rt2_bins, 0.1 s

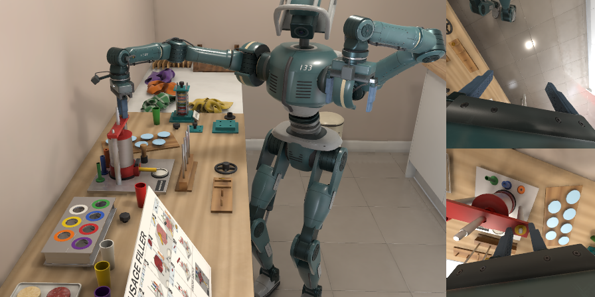R 565 -437 224, 1 -1 -100, -42 -91 0, 33. L 400 338 389, 0 0 -100, 0 100 0, 110. Base. Camera 1588 772 826, -73 -53 -43, -60 80 1

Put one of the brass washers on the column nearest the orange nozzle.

0 128 128 132 128 128 128 178 128 128 128 128 128 128 0 128 128 128
